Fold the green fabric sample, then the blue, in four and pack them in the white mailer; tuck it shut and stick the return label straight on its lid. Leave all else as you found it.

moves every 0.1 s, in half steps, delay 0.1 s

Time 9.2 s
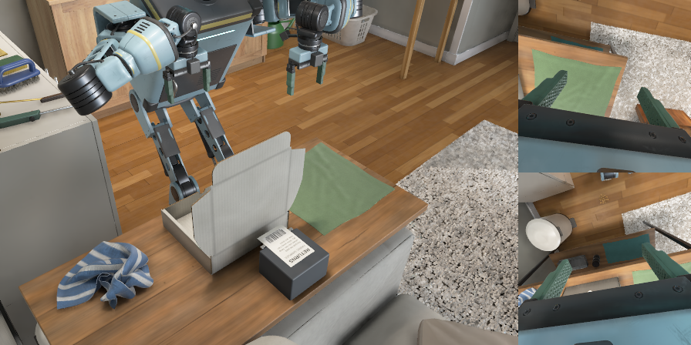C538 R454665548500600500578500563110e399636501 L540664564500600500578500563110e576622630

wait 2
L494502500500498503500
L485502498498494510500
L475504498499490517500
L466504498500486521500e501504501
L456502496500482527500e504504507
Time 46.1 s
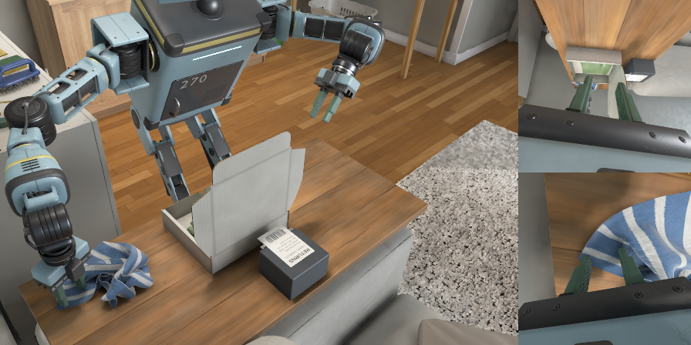C538 R402715409500600499545501589043e372647479 L546663518457573447564483425036e591642618

R500512500
hold
hold
R500510500
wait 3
R500510500501500501490
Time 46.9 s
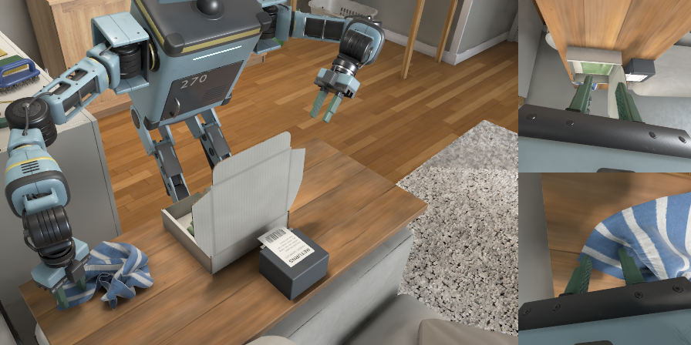C538 R402715409501600499545500589043e373647479 L546663518457573446564483425036e591642618

R500510500501500501490
R499510501501500501490
R499510501501500501490
R497510500501500501490
R497510500500500500490
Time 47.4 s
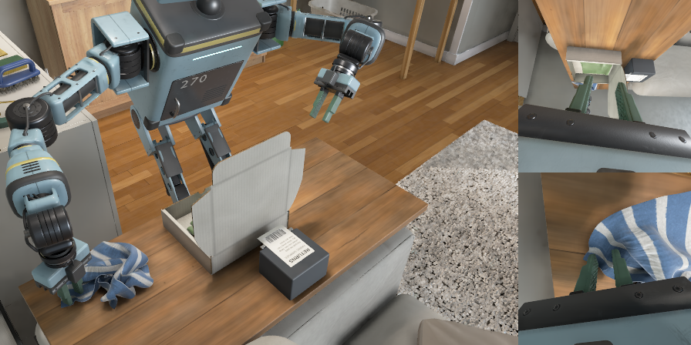C538 R403715409500600500546500589017e373648479 L546663518457573446564483425036e591642618

R499510501500500500492
R499510501501500501493
hold
R499510501501500501495
R499506501 L501500499500500500496
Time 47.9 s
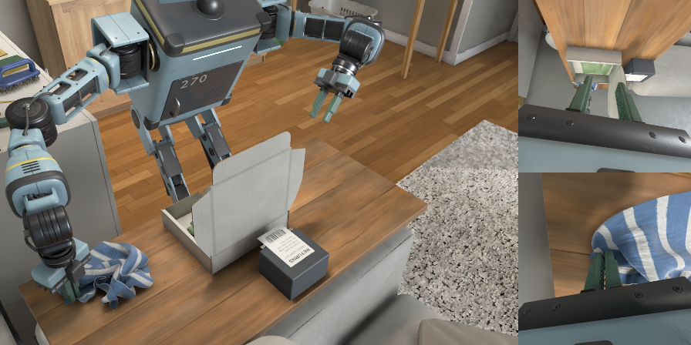C538 R402715409500600499546501589002e373648479 L546663518457573446564483425036e591642618

R499486501 L504498502
R500460500 L508498506501500501500
R504434502500504497500 L511498509500498503500
R507420507498508494500 L512498511
R508408512493512493500 L509496510500498503500
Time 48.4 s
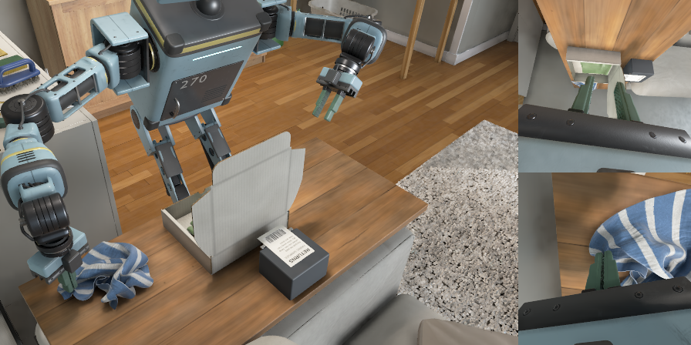C538 R403702410502600499548500587002e370644480 L548663520457572446565483426032e591642621

R511400512492516491500 L508496509
R512394513491518490500 L511498509500498503500
R513392515491520487500 L512498508
R513392518491520487500e477472513 L511498509500500503500
R515394516492520488500 L509496508498500504500
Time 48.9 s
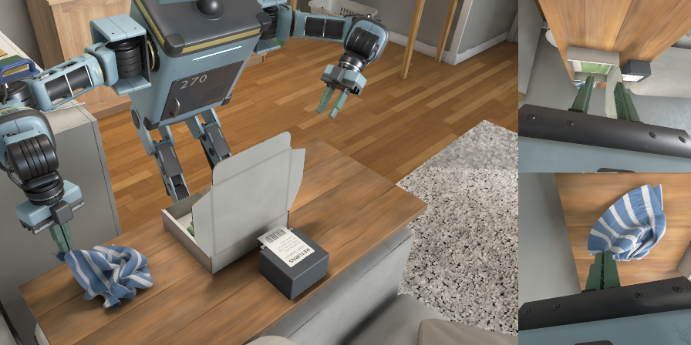C538 R406676414511599490561502579002e363639484 L551662522456571445566485427032e592643624

R519394518492520488500 L511498509
R523396520491520487500 L511498509500498503500
R527398524492522485500 L511496509
R531400526494524484500 L509496508499498501500
R537400529494524484500 L511498509499498501500
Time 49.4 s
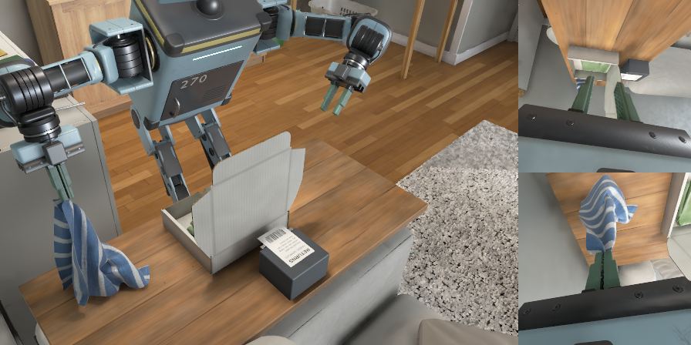C538 R413645421521595478577498563002e362632485 L554661525455570444568486428032e592643628

R539402532495524486500e516472494 L511498509500498503500
R540402534495526483500e517468493 L511498509500498503500
R543404534495526483500e525466492 L511498509500498503500
R545410535498524483500e530468489 L509498508e501498513
R547414538498524483500e533468489 L511498509500498503500e499494514
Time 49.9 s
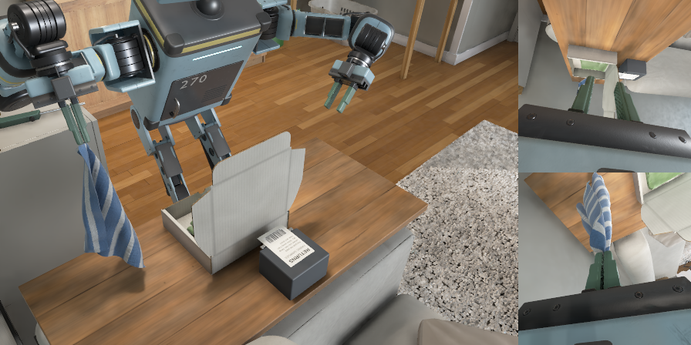C538 R423621429528591469588488546002e366625483 L556661527454568443569487429032e592644631

R553426541500522484500 L512492508
R559444549504520486500 L511500509500500503500
R569458557506518486500 L511498509500498503500
R574472563509514486500 L511498509500498503500
R581484567512512487500e537480491 L509496508
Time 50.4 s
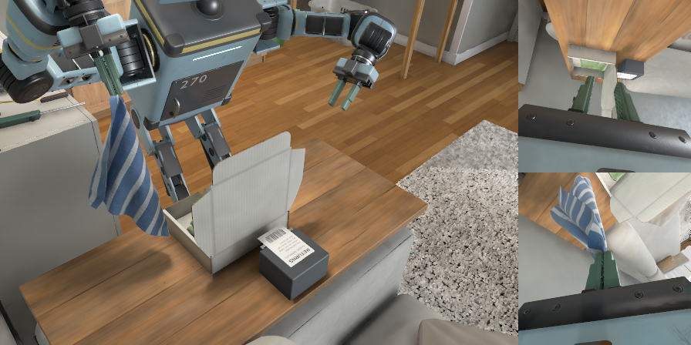C538 R441604445535588466593474527002e378616479 L560659530453567442570489430032e592643635

R584492570515512487500e540480491 L509496508500498503500
R586494570515512487500e542480493 L512498508
R588496572513512488500 L512498508500498503500
R588494572513510488500 L511498509
R586494570515510487500 L509498510499500501500
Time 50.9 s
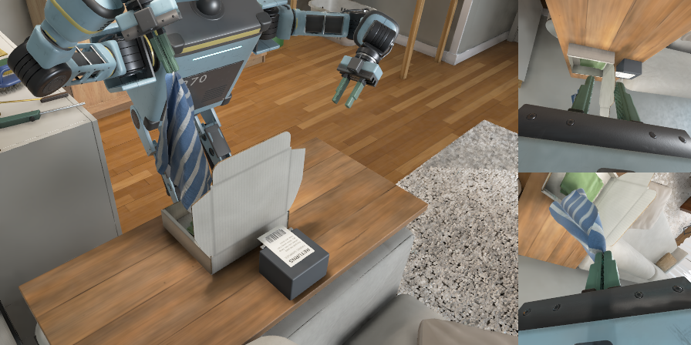C538 R463602462541587473591462514002e387611478 L562659532453566441572490431032e592643637

R585494572515512487500 L511498509497498503500
R585496572513512488500e557478501 L509496508500498503500
R588494572513510488500e558476505 L509496508500498503500
R586494570515510487500e562478507 L511496509
R587496568515512487500e563482508 L511498509500500503500
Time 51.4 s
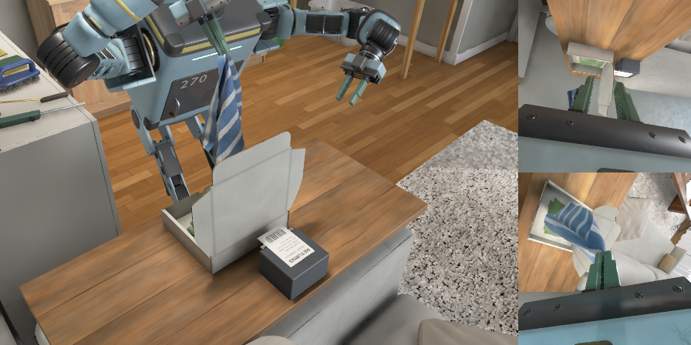C538 R487600481548586480587451499002e404605477 L565658534452564440573491432032e591643640

R587498562513512488500e566482511 L511496509500500503500
R586502552513510491500e569486514 L511498509500498503500
R587506543512510492500e567490515 L511498509
R586512533512510495500e566494517 L509498508500498503500
R586516525510508496500 L511496509
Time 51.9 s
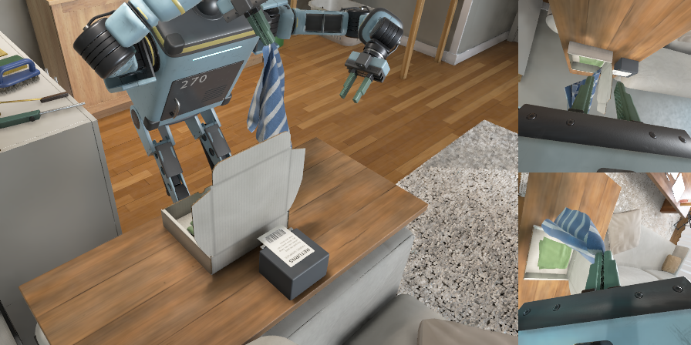C538 R511601496553583485582445483002e423601480 L568657537451563439574492433032e591643643

R588518518510508496500 L511498509500498503500
R589520512511508498500 L511498509
R587522511511508498500 L509498508500498503500
R587522514511508498500 L509496508498498504500
R587522514510508499500 L511496509
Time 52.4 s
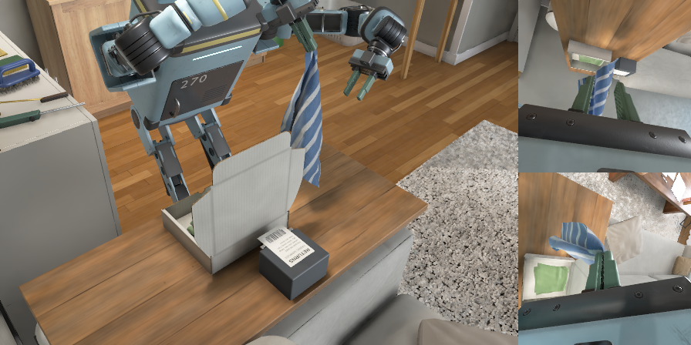C538 R538606500553584491579447470002e446602489 L571656539451561438575494434032e590643646

R589522512510508499500e565502544 L511496509499500501500
R587520511511508498500e565502549 L511498509499498501500
R579518510509508498500e562504552 L509498508500498503500
R549512507504506499500 L507498505
hold
